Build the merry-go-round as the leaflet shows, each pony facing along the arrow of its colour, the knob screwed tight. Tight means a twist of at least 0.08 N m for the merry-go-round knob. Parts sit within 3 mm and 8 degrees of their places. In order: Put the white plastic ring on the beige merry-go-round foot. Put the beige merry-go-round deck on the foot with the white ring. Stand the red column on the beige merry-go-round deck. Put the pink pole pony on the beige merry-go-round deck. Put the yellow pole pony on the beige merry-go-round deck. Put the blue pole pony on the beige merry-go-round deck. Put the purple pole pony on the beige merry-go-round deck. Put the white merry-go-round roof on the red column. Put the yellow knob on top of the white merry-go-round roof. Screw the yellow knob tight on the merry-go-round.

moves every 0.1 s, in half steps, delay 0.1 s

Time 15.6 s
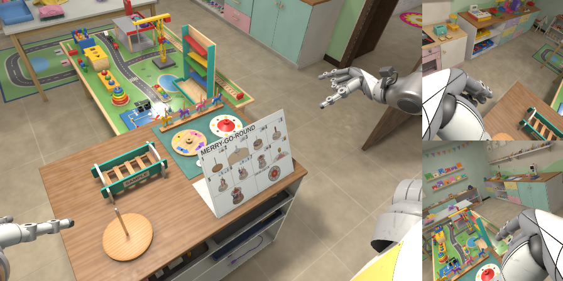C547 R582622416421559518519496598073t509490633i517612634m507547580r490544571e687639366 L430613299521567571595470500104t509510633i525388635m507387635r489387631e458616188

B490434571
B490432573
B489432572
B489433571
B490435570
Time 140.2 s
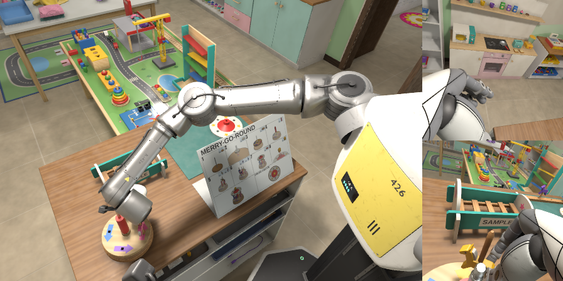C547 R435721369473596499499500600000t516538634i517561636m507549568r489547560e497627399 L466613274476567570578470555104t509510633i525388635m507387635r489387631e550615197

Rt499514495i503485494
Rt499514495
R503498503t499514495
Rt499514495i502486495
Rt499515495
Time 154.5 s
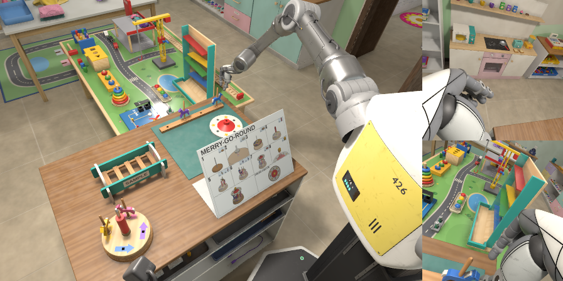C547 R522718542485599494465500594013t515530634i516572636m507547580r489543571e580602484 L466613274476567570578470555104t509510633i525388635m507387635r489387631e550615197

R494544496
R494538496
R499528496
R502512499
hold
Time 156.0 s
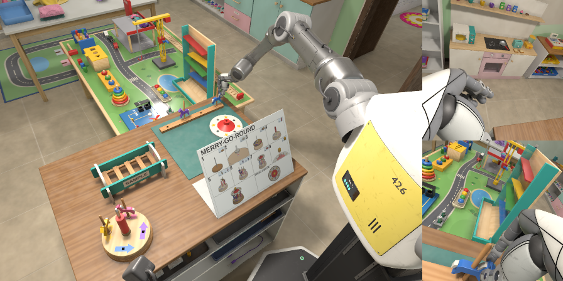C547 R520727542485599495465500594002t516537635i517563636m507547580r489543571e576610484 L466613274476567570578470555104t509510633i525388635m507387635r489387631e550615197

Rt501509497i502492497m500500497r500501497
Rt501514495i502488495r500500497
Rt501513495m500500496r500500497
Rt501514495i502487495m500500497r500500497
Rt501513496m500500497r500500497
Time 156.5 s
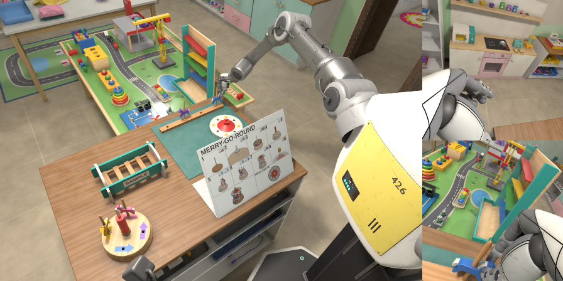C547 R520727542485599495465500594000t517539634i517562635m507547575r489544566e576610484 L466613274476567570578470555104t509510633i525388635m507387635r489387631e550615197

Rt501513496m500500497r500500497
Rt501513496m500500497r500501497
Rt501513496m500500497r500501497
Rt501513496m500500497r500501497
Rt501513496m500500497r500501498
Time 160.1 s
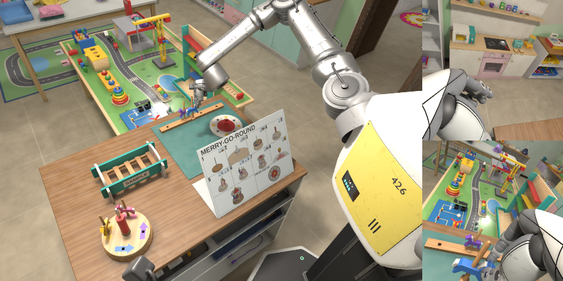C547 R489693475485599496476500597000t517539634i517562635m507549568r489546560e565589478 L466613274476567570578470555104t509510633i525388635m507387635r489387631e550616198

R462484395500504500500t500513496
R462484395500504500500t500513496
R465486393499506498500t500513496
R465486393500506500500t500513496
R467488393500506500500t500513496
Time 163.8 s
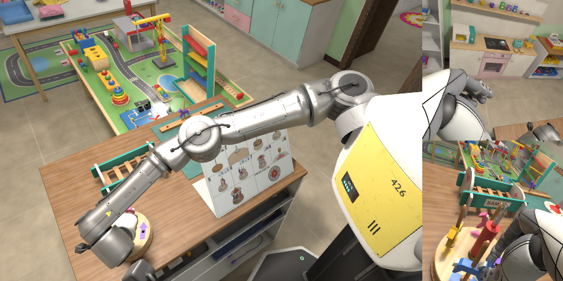C547 R436716341484599501504499600000t517539634i517562635m507549567r489546560e499630369 L466613273476567570578470555104t509510633i525388635m507387635r489387631e550615197

R504498505t500513496
Rt500513496
R503498503t500513496
R505498502501502502500t500513496
R510498503502506506500t500513496
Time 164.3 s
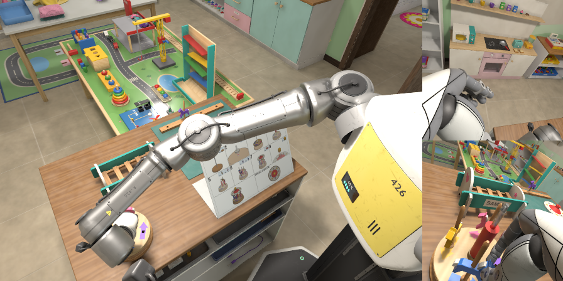C547 R436717341484599501504499600000t517539634i517562635m507549567r489546560e499630369 L466613273476567570578470555104t509510633i525388635m507387635r489387631e550615197

R510500505500506506500t500513496
R508502503500504504500t500513496
R506502504501502502500t500513495
Rt500513495
Rt500513496
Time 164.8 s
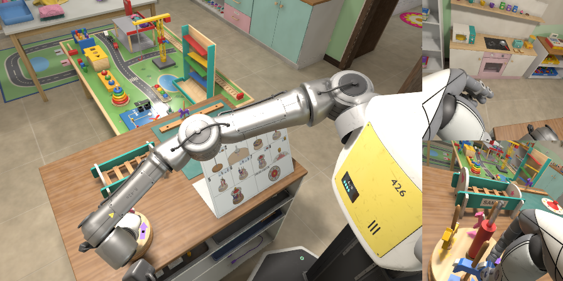C547 R438717342481598503508499600000t517539634i517562635m507549567r489546560e499630369 L466613273476567570578470555104t509510633i525388635m507387635r489387631e550615197

Rt500513496i502487495
Rt500513496
Rt500513496
R503498501501500502500t500513496
R503498501503500501500t500513496
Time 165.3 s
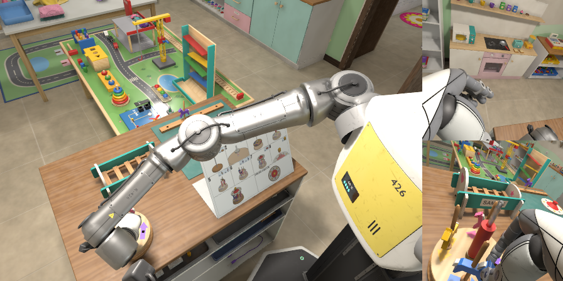C547 R438717341480598503508498600000t517539634i517561635m507549567r489546560e499630369 L466613273476567570578470555104t509510633i525388635m507387635r489387631e550615197

Rt500513496
Rt500513496
R503496503t500513496
Rt500513496
Rt500514496
Rt500514496
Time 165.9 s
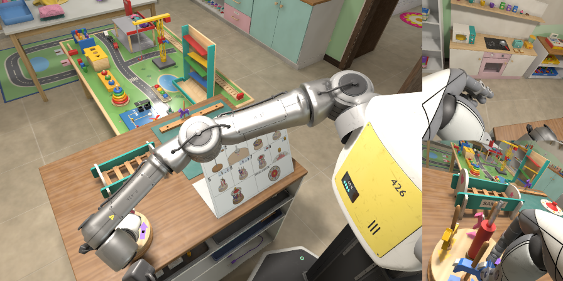C547 R438717341480598504508497600000t517539634i517561635m507549567r489546560e499630368 L466613273476567570578470555104t509510633i525388635m507387635r489387631e550615197

Rt500513495
R503494503499498503500t500513495
R503496503497498503500t500513495
Rt500513496
R503502503t500513496
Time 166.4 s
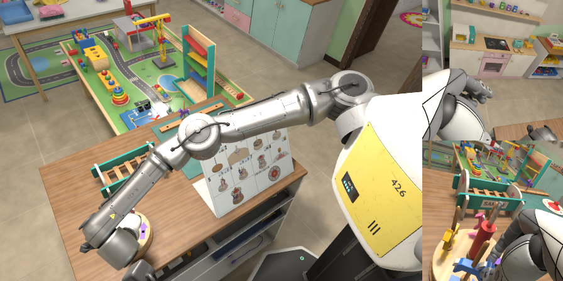C547 R438717341479598503507499600000t517539634i517561635m507549567r489546560e499629370 L466613273476567570578470555104t509510633i525388635m507387635r489387631e550615197

R503500503t500513496
Rt500514496
Rt500514496
Rt500514496
Rt500513495
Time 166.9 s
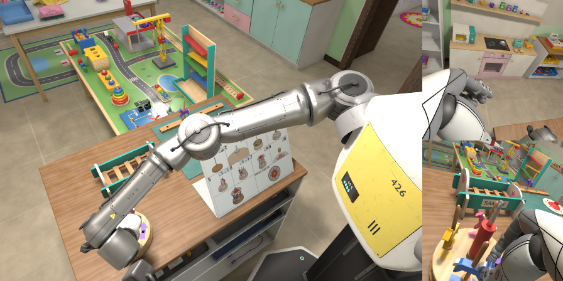C547 R438717341479598503507499600000t517539634i517561635m507549567r489546560e499630370 L466613273476567570578470555104t509510633i525388635m507387635r489387631e550615197

R503498503499498498500t500513495
Rt500513495
Rt500513496
R503496503498500501500t500513496
Rt500513496
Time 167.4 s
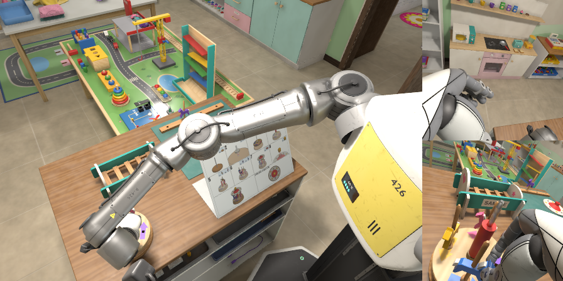C547 R438717341480598502506499600000t517539634i517561635m507549567r489546560e499629370 L466613273476567570578470555104t509510633i525388635m507387635r489387631e550615197

Rt500514496
Rt500514496
R501500502t500514496
Rt500514495
R503504501t500514495
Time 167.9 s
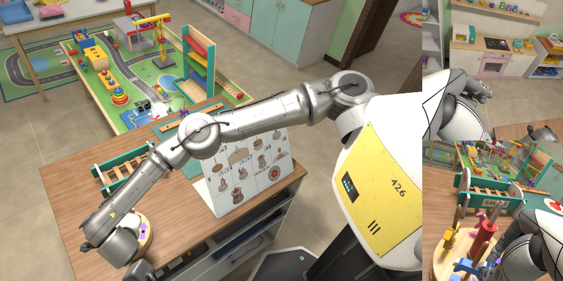C547 R437717341480598502506499600000t517539634i517561635m507549567r489546560e499630370 L466613273476567570578470555104t509510633i525388635m507387635r489387631e550615197

R503506503t500514495
R503506503t499513495
Rt499513496
Rt499513496
Rt499513496
Rt499514496
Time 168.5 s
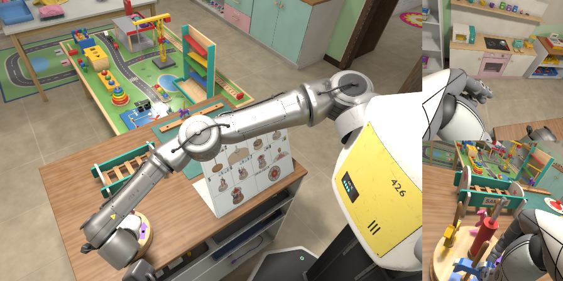C547 R437719341480598502506499600000t517539634i517561635m507549567r489546560e499631370 L466613273476567570578470555104t509510633i525388635m507387635r489387631e550615197

Rt499514495
R503498503t499514495
R503506503t499514495
R503512503500498500500t499513496
R506508504500492500500t499513496
R510500509500484500500t499513496
R515496511500476500500t499514495
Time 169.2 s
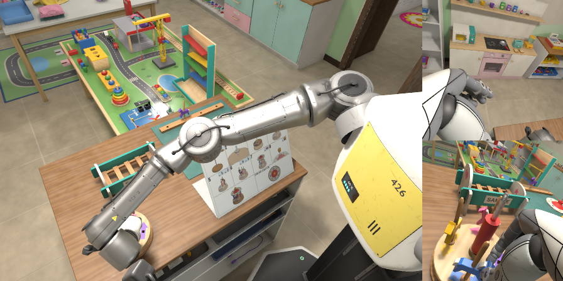C547 R438721341480598501502499600000t517539634i517561635m507549567r489546560e499631372 L466613273476567570578470555104t509510633i525388635m507387635r489387631e550615197

R518496512500470500500t499514495
R518496514500468500500t499514495
R518498514499468498500t499513496
R517498515499468498500t499513496
R515498516500466500500t499513496
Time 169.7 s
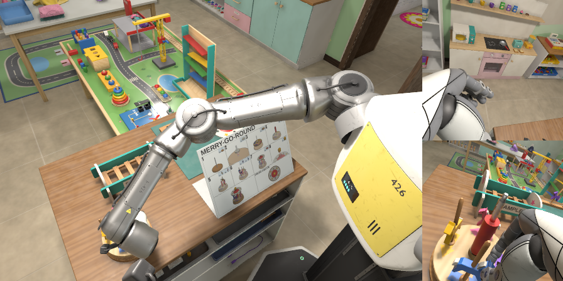C547 R442721344480598496474499596000t517539634i517562635m507549567r489546560e496624384 L466613273476567570578470555104t509510633i525388635m507387635r489387631e550615197

R515498516500466500500t499514495
R514498518499468498500t499514495
R512498519499468498500t499514495
R512498521500466500500t499513496
R512498519498466501500t499513496
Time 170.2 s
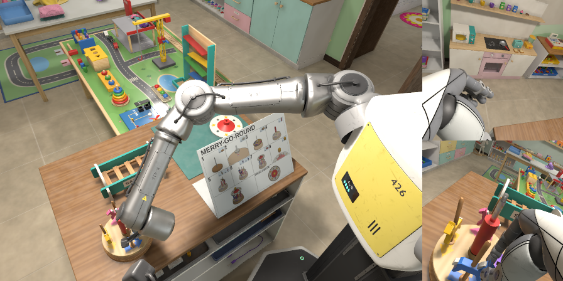C547 R445721349483598489442499581000t517539634i517562635m507549567r489546560e496618396 L466613273476567570578470555104t509510633i525388635m507387635r489387631e550615197

R510498520498468501500t499513496
R508498521500468500500t499514496i502487496
R508496521500466500500t499514495
R506498521499466498500t499514495
R504498522499468498500t499513495
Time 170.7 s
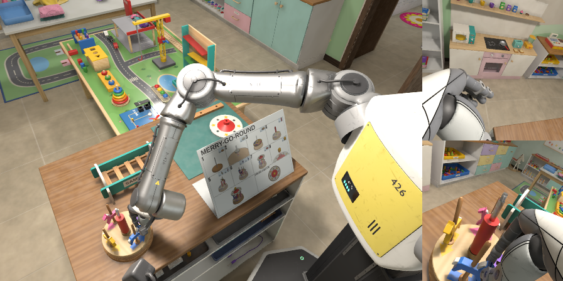C547 R447721353487598485421499562000t517539634i517562635m507549567r489546560e497613407 L466613274476567570578470555104t509510633i525388635m507387635r489387631e550615197

R503498520498468501500t499513496
R502498521498466501500t499513496
R502498521500466500500t499513496
R502498521500466500500t499513495
R499498520498468501500t499514495
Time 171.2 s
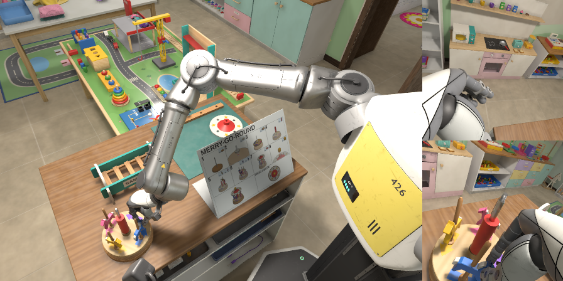C547 R447721358493598481406500534000t517539634i517562635m507548567r489546560e499609416 L466613274476567570578470555104t509510633i525388635m507387635r489387631e550615197

R496498519498470501500t499513495
R498498516500476500500t499513496
R500498511500484500500t499509497i502491497
Rt500503499i501497499
R501496502500498500500t500499500i500501500
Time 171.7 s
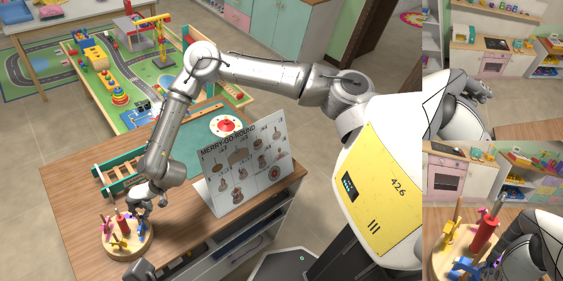C547 R446721362497598480401500513000t517539634i518562635m507548567r489546560e501608421 L466613274476567570578470555104t509510633i525388635m507387635r489387631e550615197

R503498501
R503498501i499501500
Rt500499500
Rt499497500i499503500
Rt499492500i499508500m500500502r500499504
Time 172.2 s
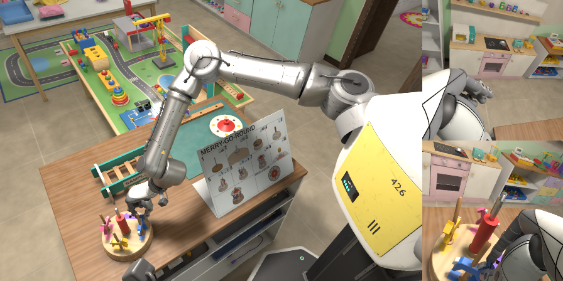C547 R446721362497598480401500512003t516536634i517564636m507549567r489546560e501607421 L466613274476567570578470555104t509510633i525388635m507387635r489387631e550615197

Rm500499508r500499506
Rt499496500m500499506r500499507
Rm500497505r500499506
Rm499498504r500499505
Rm499499504r500499503
